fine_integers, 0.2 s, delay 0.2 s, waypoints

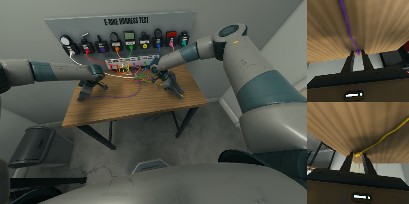R 550 -280 18, -34 -62 -71, 88 -47 0, 37. L 641 398 18, 3 71 -71, -100 4 0, 28. Base. Camera 130 -12 556, 58 -10 -81, -17 -99 0
55007,-28027,1764,22186,13290,-9224,3745,64053,39788,1796,-17189,17898,7176,2846,0,0,0

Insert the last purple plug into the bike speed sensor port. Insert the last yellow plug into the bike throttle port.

55011,-28008,1726,22190,13310,-9187,45,64061,39834,1743,-17184,17908,7161,46,-12,1,0
